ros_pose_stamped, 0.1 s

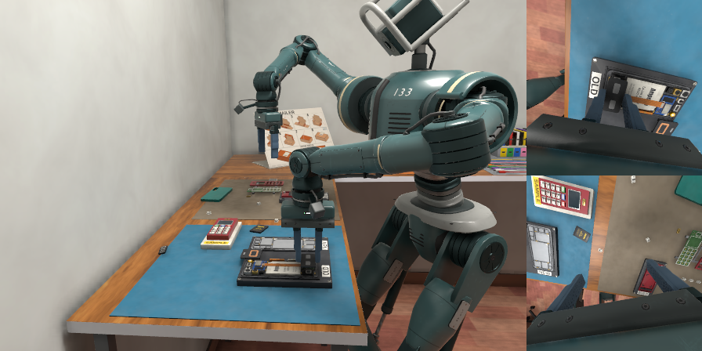R 362 -263 210, 1 0 -100, 0 -100 0, 110. L 419 153 49, 1 0 -100, 90 -43 0, 31. Base. Camera 756 898 429, -30 -92 -23, -95 32 -4
right_pose: {position: {x: 0.3624, y: -0.2626, z: 0.2104}, orientation: {x: -1.000, y: 0.001, z: -0.004, w: 0.002}}
right_gripper: {position: 0.1100}
left_pose: {position: {x: 0.4188, y: 0.1529, z: 0.0486}, orientation: {x: 0.845, y: 0.534, z: 0.003, w: 0.000}}
left_gripper: {position: 0.0307}
base: {forward: 0.0000, left: 0.0000, turn_left: 0.000}

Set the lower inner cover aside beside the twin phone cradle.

left_pose: {position: {x: 0.4065, y: 0.1427, z: 0.0577}, orientation: {x: 0.845, y: 0.534, z: 0.002, w: 0.000}}
left_gripper: {position: 0.0282}
base: {forward: 0.0000, left: 0.0001, turn_left: 0.000}
